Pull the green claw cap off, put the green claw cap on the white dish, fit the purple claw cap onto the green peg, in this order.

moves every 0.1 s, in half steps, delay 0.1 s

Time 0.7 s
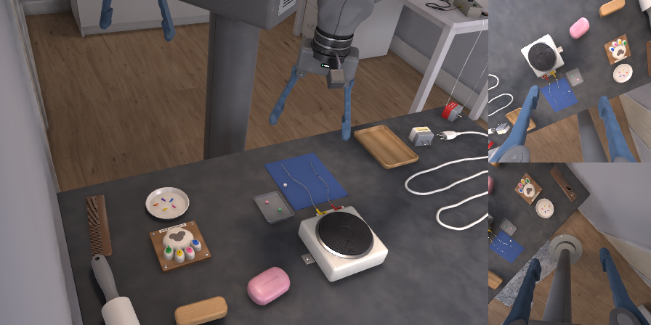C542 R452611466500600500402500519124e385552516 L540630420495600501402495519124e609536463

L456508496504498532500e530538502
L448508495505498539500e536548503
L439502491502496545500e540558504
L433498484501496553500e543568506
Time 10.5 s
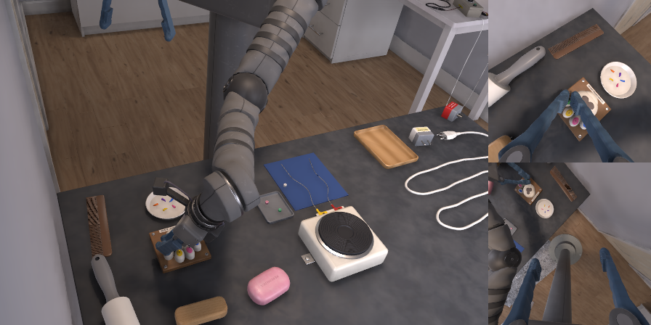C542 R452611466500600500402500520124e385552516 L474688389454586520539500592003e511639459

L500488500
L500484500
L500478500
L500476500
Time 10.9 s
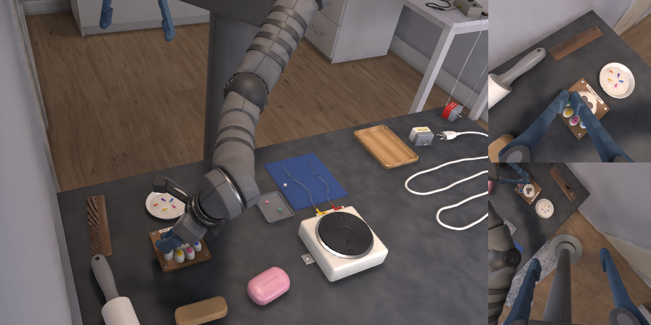C542 R452611466500600500402500520124e385552516 L474685389454586520539500592004e511639458

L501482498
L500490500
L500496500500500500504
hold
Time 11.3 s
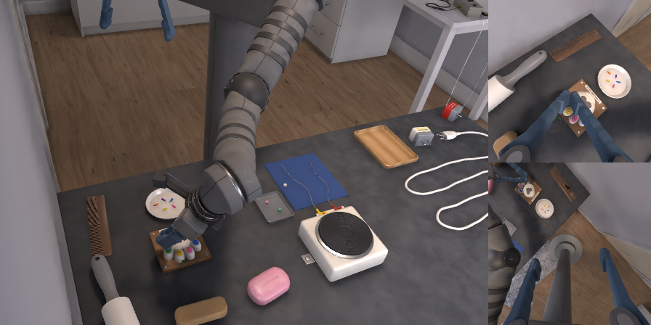C542 R452611466500600500402500520124e385552516 L475683388454586520539500592000e511639458

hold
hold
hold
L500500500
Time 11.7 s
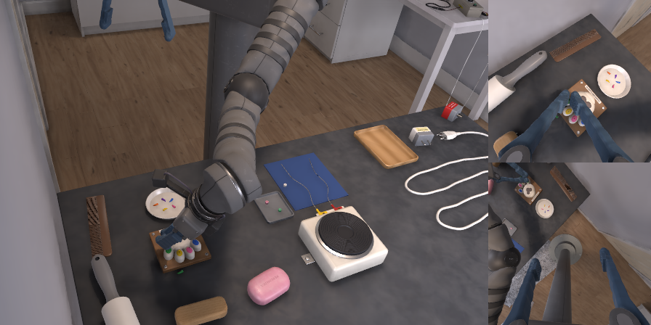C542 R452611466500600500402500520124e385552516 L475683388454586520539500592002e511639458

hold
hold
L508500491497510492517
L518500478491522485500
L532500462485540474500
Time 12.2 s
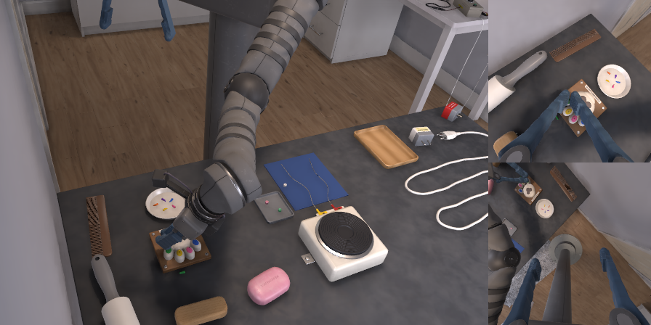C542 R452611466500600500402500520124e385552516 L475683388456587520541500591002e512637456

L542502448478554466500
L545506446471564461500
L543512447467566461500
L533524460463566464500
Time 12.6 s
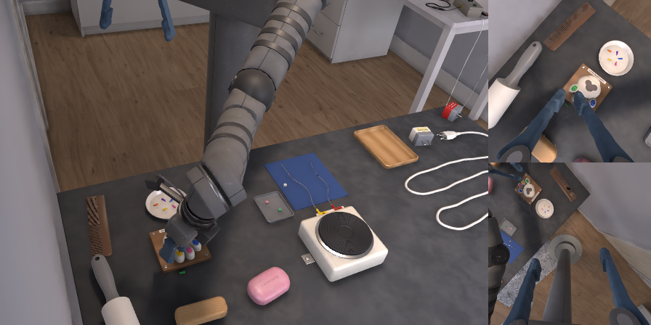C542 R452611466500600500402500520124e385552516 L481684380478596519566500575019e514629449

L524532471462562468500
L512536483465554476500
L504532491472542484500
L502522496482526490500
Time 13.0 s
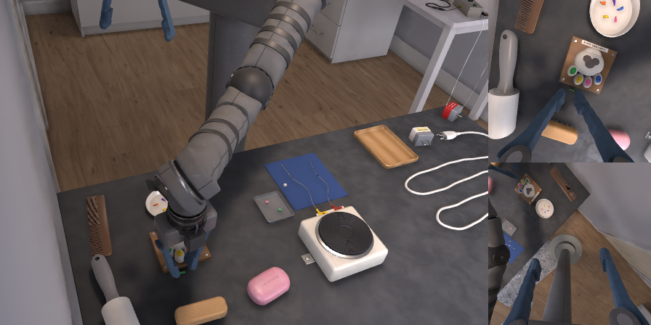C542 R452611466500600500402500520124e385552516 L485688376498600504587500549019e512633453

L501512498
hold
hold
hold
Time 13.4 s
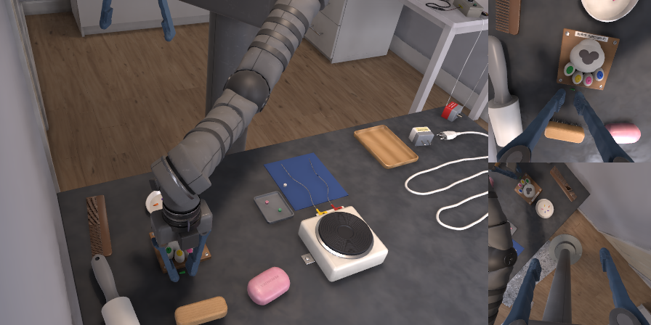C542 R452611466500600500402500520124e385552516 L485690375501600498591500542019e511635455

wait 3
L505508504
L508514508
L508520508e511518509
L507518505
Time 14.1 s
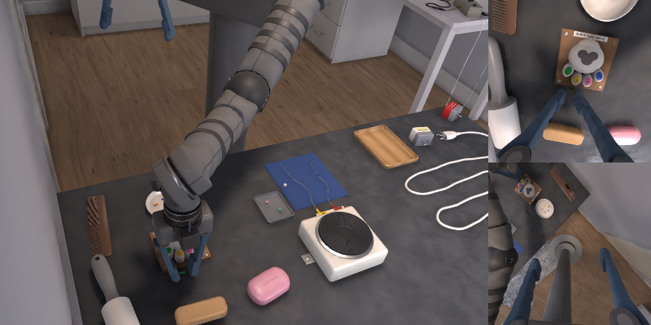C542 R452611466500600500402500520124e385552516 L486692376501600498591500542019e512637456

L506514502
L506508502
L507504505
L509502508
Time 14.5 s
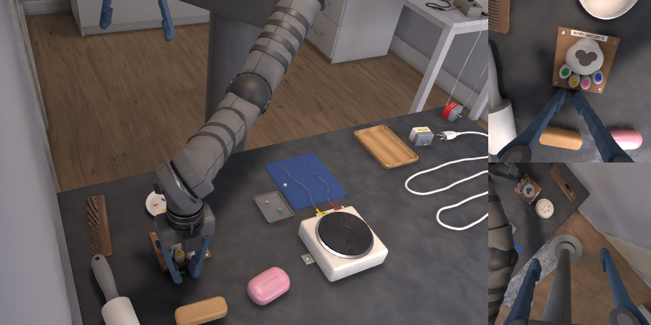C542 R452611466500600500402500520124e385552516 L487694377501600498591500542019e513638457

L510502511
L512500512
L513500510
L514500508
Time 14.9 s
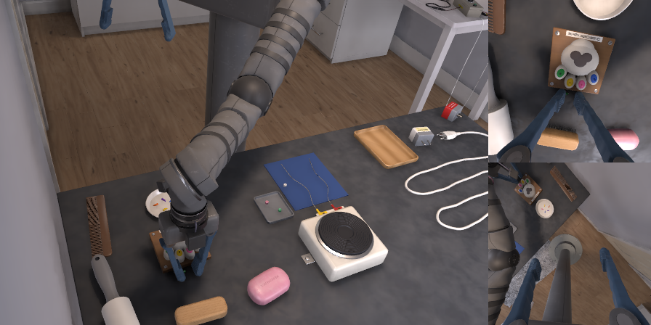C542 R452611466500600500402500520124e385552516 L488694379501600498591500542019e514641458

L514500508
L514500508
L512500507
L508500506500500500500
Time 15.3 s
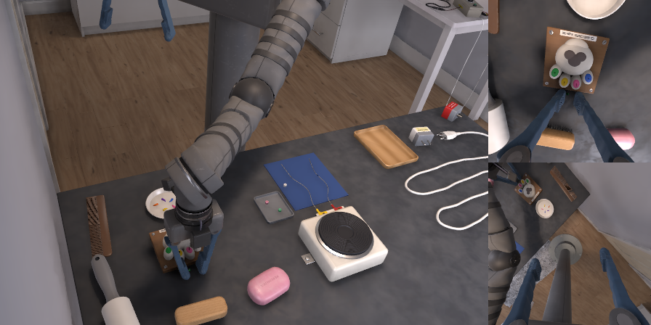C542 R452611466500600500402500520124e385552516 L490694380501600498591500542019e515643460

L504500502
L496500498
L493500497
hold
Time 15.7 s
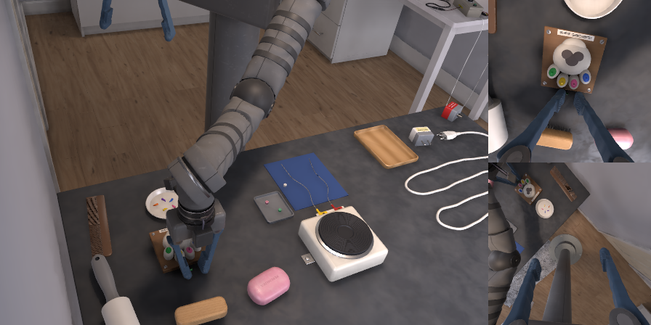C542 R452611466500600500402500520124e385552516 L491694380501600498591500542019e515642460

L494500498
hold
hold
hold
L503502503
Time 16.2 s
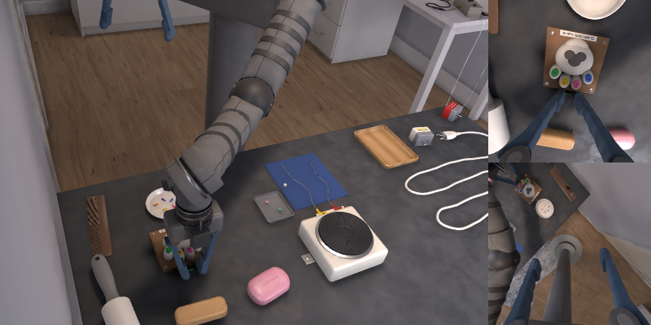C542 R452611466500600500402500520124e385552516 L490694379501600498591500542019e515642459

L507502503
L512502503
L516502503
L518502499
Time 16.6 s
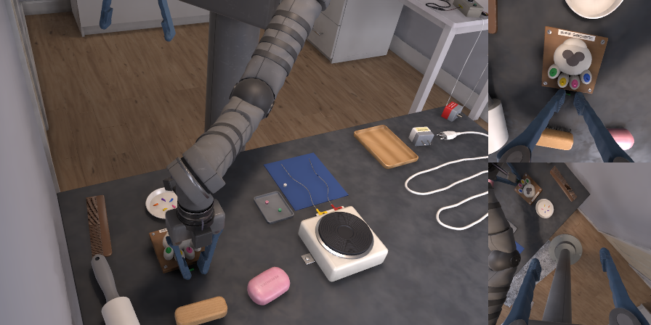C542 R452611466500600500402500520124e385552516 L491694380501600498591500542019e515643460

L519500497
L519500495
L519500495
L517500496
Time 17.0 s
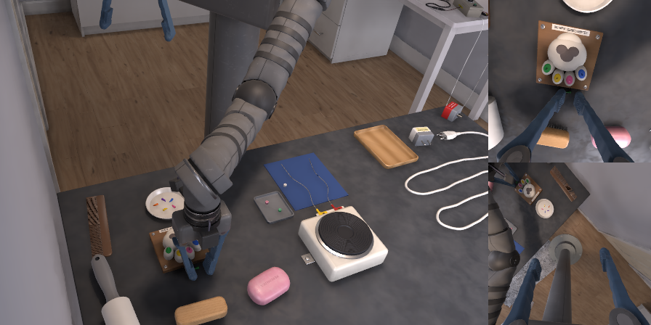C542 R452611466500600500402500520124e385552516 L494694379501600498591500542019e517644460

L512500498
L503500499
L496500498
L493502497
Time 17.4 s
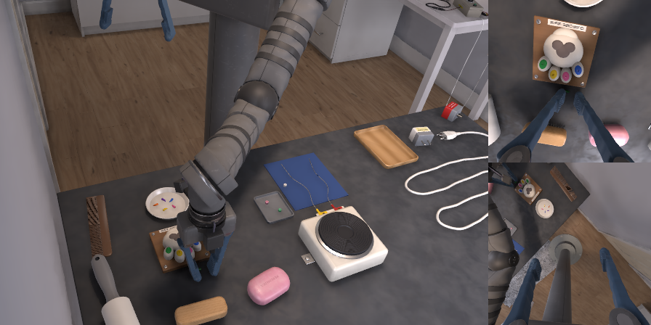C542 R452611466500600500402500520124e385552516 L495694379501600498591500542019e518644459

L493504497
hold
hold
hold
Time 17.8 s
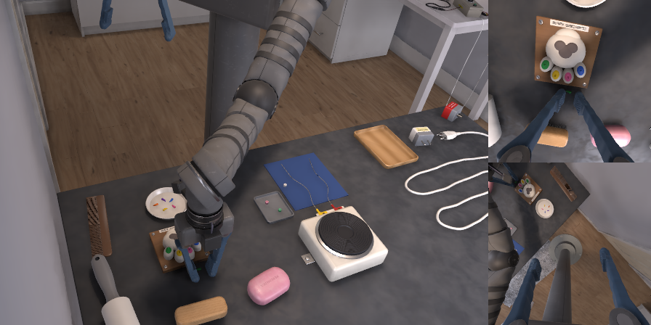C542 R452611466500600500402500520124e385552516 L495695379501600498591500542019e517643459

L500492500500500500490
L499482502500498500500
L497478501500486500500
L497482501500470500500
L496488500500450500500
